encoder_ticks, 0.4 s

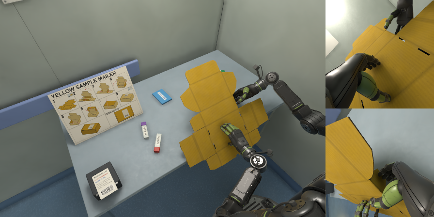R joints 45 19 -12 69 72 -86 62, 586 -119 882, -22 95 -21, 72 2 -69, 62, tips 15 8 124, 21 86 125, 4 85 125, -12 86 122, -28 88 109. L joints 21 22 -66 115 -46 -68 65, 466 15 799, 71 0 -71, -70 18 -69, 85, tips 13 2 124, 21 -97 125, 4 -99 124, -12 -99 122, -28 -98 106. Torso joints 341. Base. Camera 123 569 1687, 59 -30 -75, -50 -87 -5
2558,2267,1913,2828,2873,1074,2748,62,15,8,124,21,86,125,4,85,125,-12,86,122,-28,88,109,2288,2298,1301,3360,1523,1280,2789,85,13,2,124,21,-97,125,4,-99,124,-12,-99,122,-28,-98,106,341,0,0,2048

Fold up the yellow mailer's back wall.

2563,2265,1912,2815,2872,1076,2741,63,15,8,125,21,85,126,4,86,125,-12,86,122,-28,88,109,2288,2300,1302,3341,1517,1292,2803,86,15,3,125,21,-98,125,4,-98,125,-12,-99,122,-28,-99,106,340,0,0,2048
